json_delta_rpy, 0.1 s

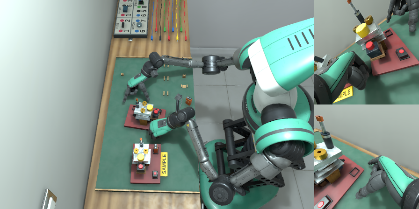R 614 -132 45, -2 42 -91, 99 13 4, 72, tips 15 -12 123, 15 106 124, 7 44 74, -10 40 66, -21 39 60. L 507 47 29, 6 -3 -100, -100 -7 -6, 0, tips 21 -44 80, 18 -47 124, 6 -44 75, -10 -40 66, -22 -38 60. Base. Camera 485 662 1157, 2 -57 -82, -100 -3 0

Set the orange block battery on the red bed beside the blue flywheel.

{"right": {"position": {"x": -7.8, "y": -0.1, "z": 5.6}, "rotation": {"roll": -0.2, "pitch": 0.0, "yaw": 1.6}, "grip": 0.57, "thumb": {"thumb_x": 0.0, "thumb_y": 1.9, "thumb_z": 0.3}, "index": {"index_x": 0.0, "index_y": -3.8, "index_z": 0.3}}, "left": {"position": {"x": -0.4, "y": 1.6, "z": 9.7}}}
